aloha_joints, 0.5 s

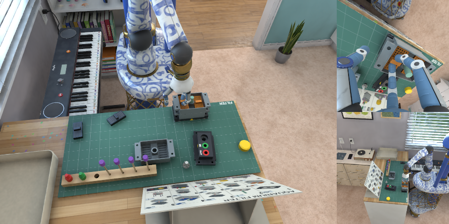R joints -18 3 7 129 5 45 -69, 349 153 106, 0 7 -100, -1 100 7, 45, tips 0 -65 147, 15 5 149, -10 4 149. Torso joints 515. Base. Camera 959 6 873, -59 9 -81, 12 99 2
[-0.322, 0.058, 0.118, 2.258, 0.083, 0.794, -1.197, 0.32, 0.000, -0.065, 0.147, 0.015, 0.005, 0.149, -0.010, 0.004, 0.149, 0.515, 0.000, 0.000, 0.000]

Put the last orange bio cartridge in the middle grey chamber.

[-0.322, 0.088, 0.120, 2.277, 0.082, 0.745, -1.197, 0.34, 0.000, -0.065, 0.147, 0.021, 0.008, 0.149, -0.013, 0.006, 0.149, 0.515, 0.000, 0.000, 0.000]
